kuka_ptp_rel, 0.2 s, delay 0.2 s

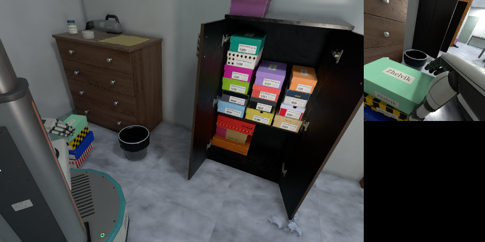R joints -17 74 71 -77 91 149, 654 -45 323, 21 -42 -88, -52 -81 26, 136, tips 21 -18 174, 30 151 176, 6 151 177, -18 151 172, -40 149 145. Torso joints 176. Base. Camera -776 -241 1227, 73 -40 -55, -46 -89 4

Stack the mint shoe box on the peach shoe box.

PTP_REL {A1 0.01, A2 0.73, A3 -0.69, A4 0.00, A5 -0.04, A6 0.05}
